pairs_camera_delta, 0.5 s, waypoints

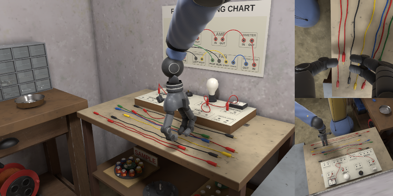R 119 145 957, 12 96 25, 70 -26 67, 28, tips 0 -26 159, 15 25 160, -15 25 160. Base. Camera 496, -4 -95 -32

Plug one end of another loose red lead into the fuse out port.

position x=+3 y=+19 z=+5 rotation rx=+0.0 ry=+0.2 rz=-0.6 grip=-12 thumb thumb_x=+0 thumb_y=+7 thumb_z=+0 index index_x=+0 index_y=-5 index_z=+0 middle middle_x=+0 middle_y=-5 middle_z=+0 | base forward=+0 left=+0 turn_left=+0.0
